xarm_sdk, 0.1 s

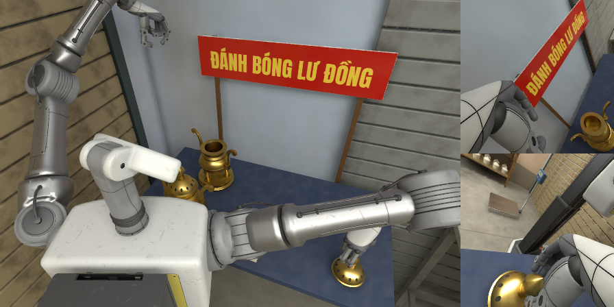R 200 -601 97, 1 0 -100, -55 84 0, 39, tips 14 23 134, 26 78 135, 7 79 135, -11 44 71. L 689 57 645, 0 1 -100, -62 79 1, 15, tips 16 -28 122, 18 -73 123, 7 -47 80, -11 -43 71. Base. Camera -305 -232 944, 78 4 -62, 2 -100 -3
right.set_servo_cartesian([200.3, -601.1, 97.4, -179.9, 0.6, -146.8])
right.set_gripper_position(324)
right.move_thumb(14.1, 23.0, 133.7)
right.move_index(25.5, 78.4, 135.0)
right.move_middle(6.6, 78.9, 134.9)
right.move_ring(-10.6, 43.8, 70.8)
left.set_servo_cartesian([689.2, 57.1, 645.2, 179.7, 0.1, -141.8])
left.set_gripper_position(125)
left.move_thumb(16.0, -28.5, 122.3)
left.move_index(17.6, -72.6, 123.3)
left.move_middle(6.9, -47.2, 80.0)
left.move_ring(-10.6, -43.3, 71.4)
base.move(0.0, 0.0, 0.0)

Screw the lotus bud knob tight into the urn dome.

right.set_servo_cartesian([199.8, -600.3, 97.3, -179.8, 0.2, -122.3])
right.move_thumb(14.5, 23.4, 133.8)
right.move_index(25.3, 78.6, 135.0)
right.move_middle(6.6, 79.0, 134.8)
right.move_ring(-10.6, 43.8, 70.9)
left.set_servo_cartesian([688.1, 57.9, 645.8, 179.7, 0.1, -141.8])
left.set_gripper_position(122)
left.move_thumb(16.3, -28.7, 122.1)
left.move_index(17.4, -72.4, 123.3)
left.move_middle(6.9, -47.3, 80.2)
left.move_ring(-10.7, -43.3, 71.5)
base.move(-0.1, -0.1, 0.0)
